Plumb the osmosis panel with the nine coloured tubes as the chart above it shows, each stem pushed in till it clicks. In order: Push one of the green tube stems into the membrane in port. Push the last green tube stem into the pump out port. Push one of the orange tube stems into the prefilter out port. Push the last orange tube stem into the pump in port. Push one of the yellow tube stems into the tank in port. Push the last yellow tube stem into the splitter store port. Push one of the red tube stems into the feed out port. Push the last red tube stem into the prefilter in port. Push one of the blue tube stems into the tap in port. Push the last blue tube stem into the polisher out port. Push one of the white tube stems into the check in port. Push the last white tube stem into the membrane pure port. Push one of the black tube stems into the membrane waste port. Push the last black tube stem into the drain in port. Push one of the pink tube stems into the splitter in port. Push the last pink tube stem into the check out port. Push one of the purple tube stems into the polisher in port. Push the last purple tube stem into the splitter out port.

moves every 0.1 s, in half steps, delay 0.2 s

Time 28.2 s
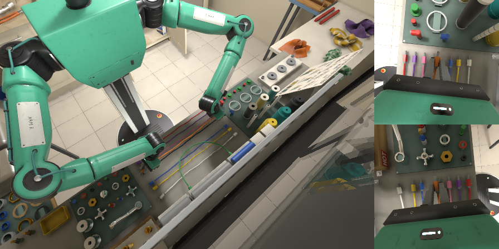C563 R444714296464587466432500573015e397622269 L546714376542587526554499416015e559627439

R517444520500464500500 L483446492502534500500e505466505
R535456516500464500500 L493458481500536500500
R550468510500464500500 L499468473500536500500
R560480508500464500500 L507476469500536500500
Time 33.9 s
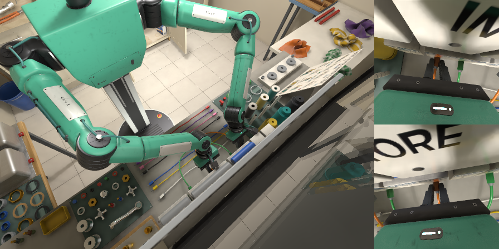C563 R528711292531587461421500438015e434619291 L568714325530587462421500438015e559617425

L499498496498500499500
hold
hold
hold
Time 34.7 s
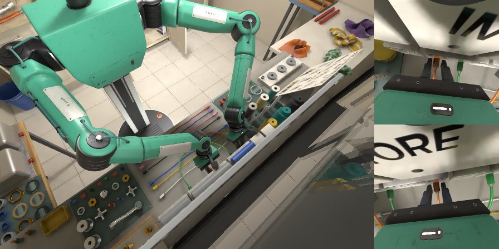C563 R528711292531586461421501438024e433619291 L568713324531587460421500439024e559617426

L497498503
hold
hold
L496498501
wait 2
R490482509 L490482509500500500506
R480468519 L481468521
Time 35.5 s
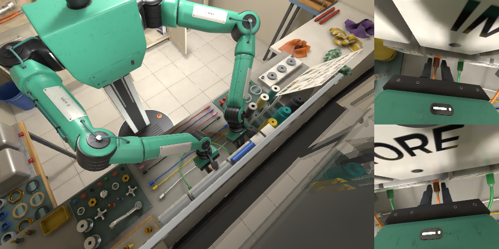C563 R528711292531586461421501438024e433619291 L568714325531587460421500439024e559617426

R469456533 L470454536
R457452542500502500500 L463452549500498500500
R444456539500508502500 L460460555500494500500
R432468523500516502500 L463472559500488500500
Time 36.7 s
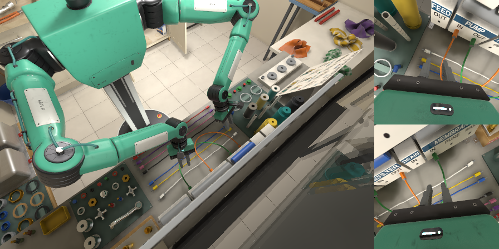C563 R494700296514587452404500471024e419607279 L554704352541587471441500419030e561614446

R441500480500538500500e481498488 L488506534502472500500
R446500481500536502500e481504488 L489506532502472500500
R446500483500536502500e479510489 L489506530500472500500
R448498482500536500500 L489504532500472500500
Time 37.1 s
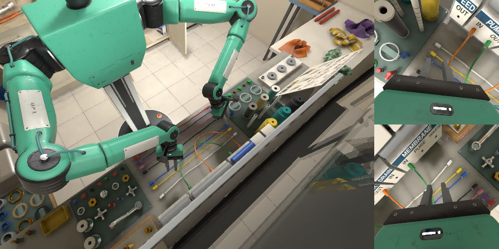C563 R479700291502587450400501499024e412606275 L552706361546587480460500409030e560617449

R446500483500536500500 L489504532500472498500
R446500483498536500500 L489504530500472498500
R449500484500538500500 L489504530502472500500
R449500484500538500500 L489506530502472500500
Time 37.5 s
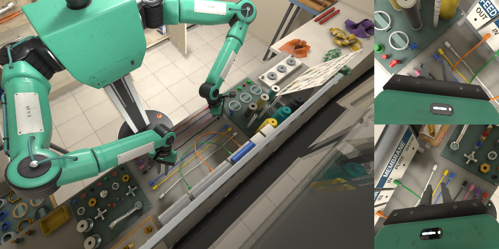C563 R469700288488587452403500525024e407608272 L550707367549586489479500402030e560619449

R449504484500536500500 L491506529500472500500
R454508483500536500500 L494510524500472500500
R469522483500536500500 L502522508500472500500
R483542482500536502500 L514534488500474500500
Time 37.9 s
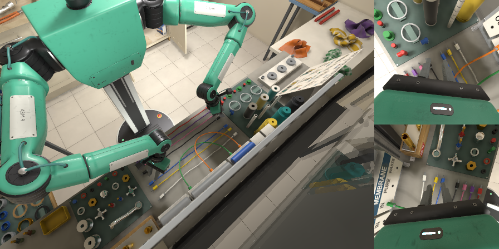C563 R458701284475587457414500550024e400610269 L549709374550586500500500400030e560621448

R497562480500534502500 L525546467500474500500
R509572479500532500500 L535552452500476500500
R514570482500524498500 L538548447500482500500
R511560487500514498500 L539534449500490500500e492518444
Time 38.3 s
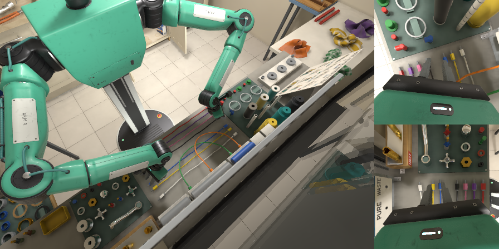C563 R454709280464587465430500571024e399617269 L552716372549586510520500402030e559626442

R506542490 L531522459500496500500e493512454
R502528493 L521512470e495504464
R501514498 L510504483e497504480
R500504500500500500500 L502498493498500499500
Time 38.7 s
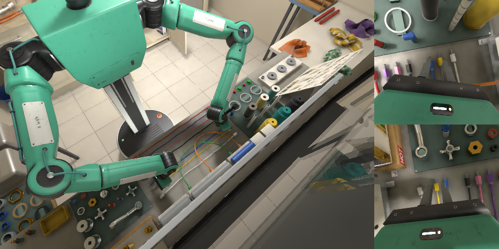C563 R457722277460587470439500580024e403626272 L560725361548587515529501404030e558631430

hold
hold
R500512500 L500514498500502500500
R504526499 L503530495
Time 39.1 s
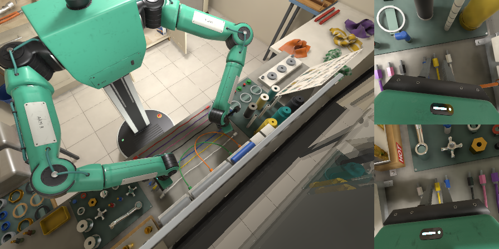C563 R457724276460587470439500579024e404628273 L562726359548586515530500405030e557631428

R504532501 L503532495
R503524503 L500524498
R499514504 L496514501
hold
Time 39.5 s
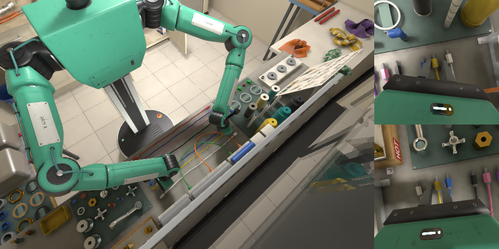C563 R458729276460587470439500580024e405631274 L563731358548586515529500404030e556633427

hold
hold
hold
hold
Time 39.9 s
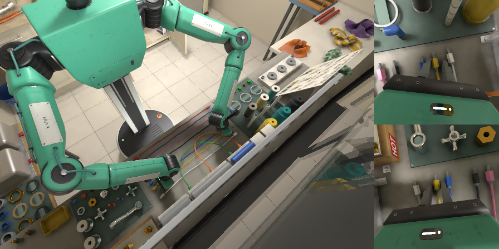C563 R459731276460587470439500579024e406632275 L562733358548586515529500404030e556635426

hold
L500498500
hold
hold
L498498500
hold
hold
R498498500500500498476 L498498500500500500470
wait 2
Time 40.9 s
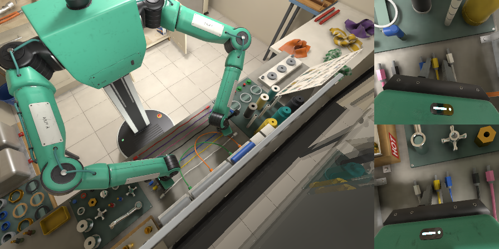C563 R459731276460587470439500579020e406632275 L563733358548586515529500404030e556634426

hold
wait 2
R493482506 L493478506
R489466513 L486458512
R481454523500498500500 L477444522500502500500
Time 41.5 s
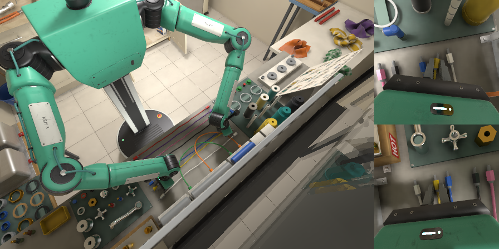C563 R459731276461587470439500579015e406632275 L563733358548587515529500404015e556634426

R472454536500494502500 L468446535500504500500
R461456551500488500500 L456450548500508500500
R452460562500484500500 L447458561502512500500
R448460565500480500500 L444458564502516500500
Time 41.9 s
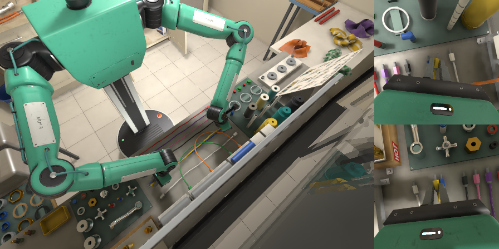C563 R456722281462587469437500578015e403626272 L558723362548587513527500404015e558630432

R454456563500478502500 L447456559500518500500
R467450550500472502500 L457450542500520500500
R485442537500468502500e505456497 L467444523502524500500e503470530
R499438527500466500500 L474438504502526500500e502468518
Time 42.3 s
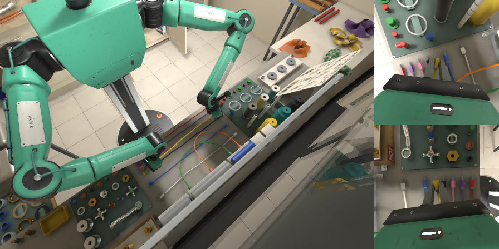C563 R446714295467587463427501568015e398621269 L547714375549587508517500401015e559625445

R509440520500464500500 L482440494500528500500e502466518
R529448515500464500500 L492448484500528500500e501474512
R549456514500462500500 L499456473500528500500e501476504
R569464512500462500500 L507466463500528502500e502480500
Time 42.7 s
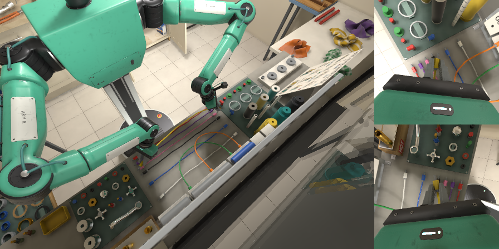C563 R445701301477587456412500548015e399611269 L542702377550587499498500400015e560618451

R579472509500464500500 L514474455500528502500
R584474508500464500500 L517476452500526500500
R584474508500462498500 L514474451500528500500
R584472508500462498500 L513474453500528500500
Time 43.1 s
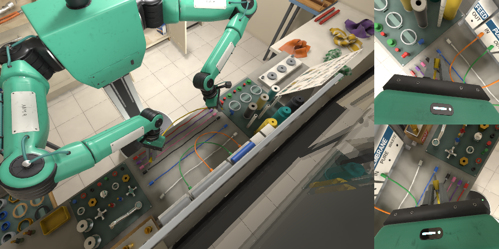C563 R459694303489587451402500522015e407605272 L544694370548587489477500403015e560614452

R583472510500464498500 L513474453500528500500
R585472510500464500500 L516474450500528500500
R589472509500462500500 L516474450500528500500
R591472508500462498500 L516472449498528500500
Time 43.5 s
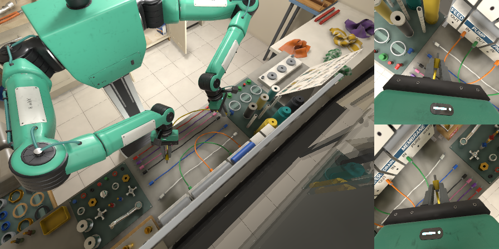C563 R478688305503587450400500495015e415600277 L548690359545587480458501409015e561611450

R590472506501462498500 L516474449498528500500e502480483
R590470506501462498500 L516472449500528500500
R590470504500464498500 L516472449500526500500
R582478500500468500500 L518480450500524500500
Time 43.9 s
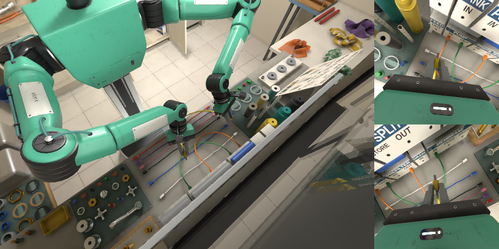C563 R498683306516587453406500467015e422597282 L552685348539587471440500420015e561608448

R572488492500472500500 L523490451500520500500
R557502480500478498500 L526502454500516500500
R542512471500486498500 L525510459500510500500
R526514471500492498500 L520514466498506499500
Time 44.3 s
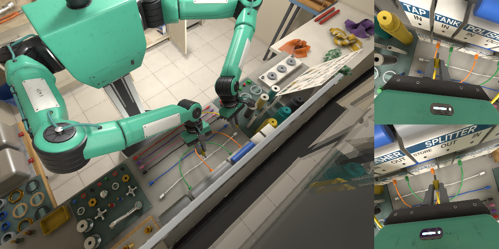C563 R516678306527587458416500446015e427596286 L557681338533588465427500432015e561605443

R515512478 L515512476
R505506488500498500500 L508504490500502500500
L501498498
hold
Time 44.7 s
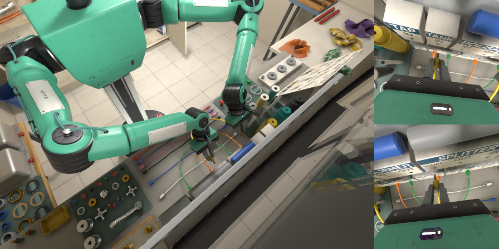C563 R523681300530586460420500440015e429599286 L562684330531587462423500436015e561607438

hold
hold
R498498499
L496498499
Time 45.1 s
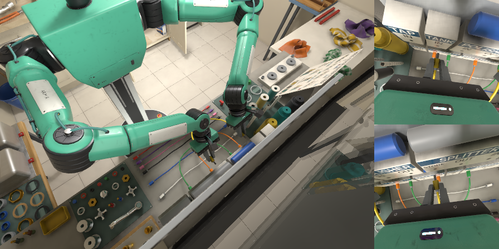C563 R524682300530587460421500439015e429600287 L562684330531587462423500437015e561607438

hold
hold
hold
R496496493 L506494499
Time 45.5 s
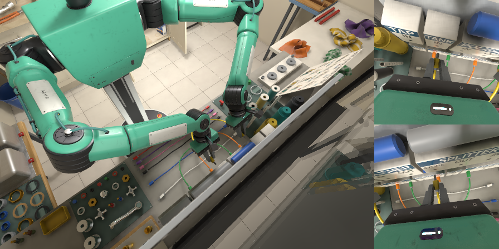C563 R524682299530587460420500439015e429600287 L562684329531587463423500437015e561607437

R499494486 L515490494500502498500
R502494485500500498500 L516492492
R503496489 L510496489
R505496488 L505498488
R507496488 L505498488
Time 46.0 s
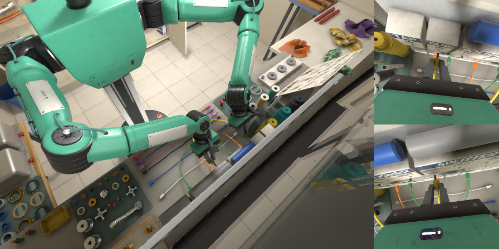C563 R524681297531586460421500439015e428600286 L565683328531587462422501437015e561606437

R504498493 L504496493
L499496496
hold
hold
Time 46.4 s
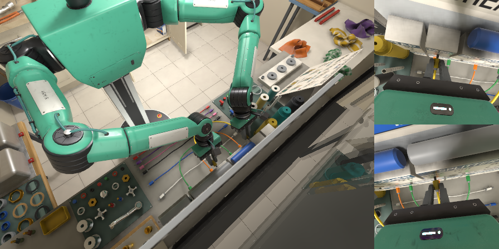C563 R526681295531587460421500439015e429600286 L567684326531587462422501437015e561606435

R504498491 L504496491
R510498483 L510496483
R515498478 L515496478e500498477
R515498478 L515496476e497496480
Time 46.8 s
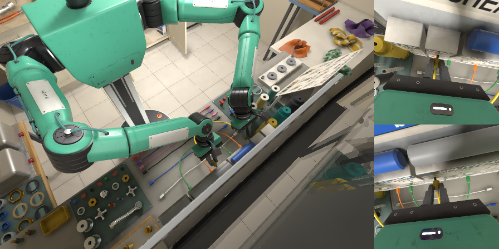C563 R526681294531587460421500439015e429600286 L567684326531587463422501437015e561607435

R515498478 Le499496486
hold
R504498491 L504496491
R499498496 L499496496
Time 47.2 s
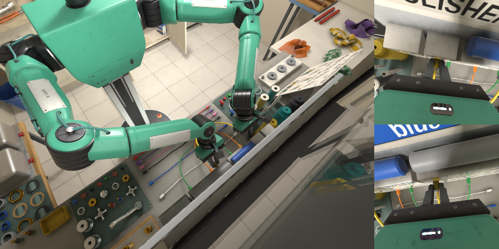C563 R528681293530587461421500439015e430602287 L568684324530588463422501437015e561606432

R497498497
R497498497 L499496496
hold
hold
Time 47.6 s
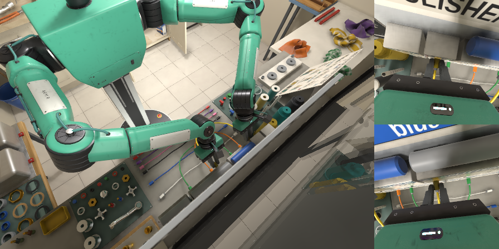C563 R528681293531587461421500439015e429601287 L568684324531588463422501437015e561606432

R499498496500500500510 L499496496498500499510
R499498496500500500509 L499496496498500499509
hold
hold
hold
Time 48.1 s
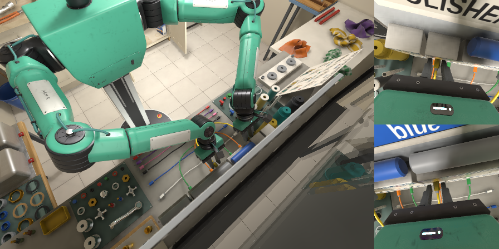C563 R528681293531587461421500439024e429601287 L569684324531588463422501437024e561605433

hold
hold
R488484509 L489482505
R478466520 L479466516
R466452535 L468454535
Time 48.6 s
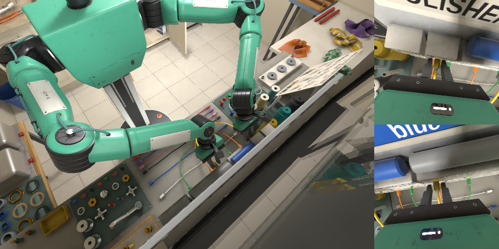C563 R528681293531587460421500439024e429601287 L569683324531587462422501437024e561605433

R454452549500502500500 L459450550500498500500
R438468549498508500500 L458460556500492500500
R421488540500514500500 L466474552500486500500
R408512527500520500500 L475492541500480500500
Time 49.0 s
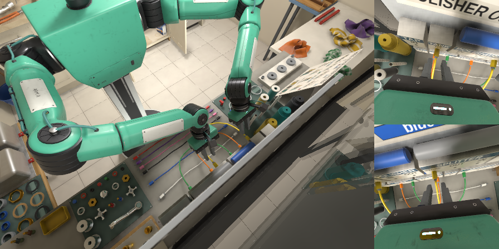C563 R520672301530586460420500440024e426594285 L562674332531587462423500436024e561602440

R399530515500526500500 L484502533500474500500
R396540512500530500500 L485508531502470500500
R394542512502532501500 L487508532502470500500
R394542514500530502500e482518486 L487508532500470500500
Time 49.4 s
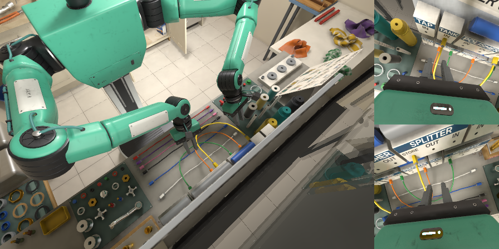C563 R501675306524586455412501453024e421592281 L558673340537587467434500425024e561602446

R394542514500530502500 L488510534500470500500
R400538513500532500500 L485514537500468500500
R409536508500534500500 L480520542500468498500e500506494
R419532508500534500500 L473528550500466498500
